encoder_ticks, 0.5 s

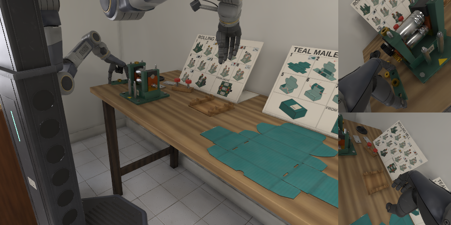R joints 106 99 -90 115 108 -50 -16, 375 -374 247, 0 0 -100, 94 35 0, 44, tips 15 17 124, 22 76 126, 4 76 126, -13 76 121, -27 78 109. L joints 82 -10 -65 117 17 -86 -43, 401 188 62, 0 0 -100, -90 44 0, 87, tips 15 5 124, 23 -98 127, 6 -97 125, -9 -40 60, -21 -40 54. Torso joints 589. Base. Camera -405 -717 411, 74 54 -41, 59 -81 0
3255,3178,1025,3353,3275,1479,1868,44,15,17,124,22,76,126,4,76,126,-13,76,121,-27,78,109,2980,1935,1308,3381,2238,1073,1560,87,15,5,124,23,-98,127,6,-97,125,-9,-40,60,-21,-40,54,589,0,0,2048

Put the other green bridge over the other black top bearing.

3255,3177,1022,3353,3273,1480,1867,44,15,17,124,21,77,126,4,76,126,-13,76,121,-27,78,109,2769,2355,1342,3492,2472,935,2010,73,15,-15,126,23,-94,127,6,-88,125,-10,-41,57,-22,-42,51,590,0,0,2048
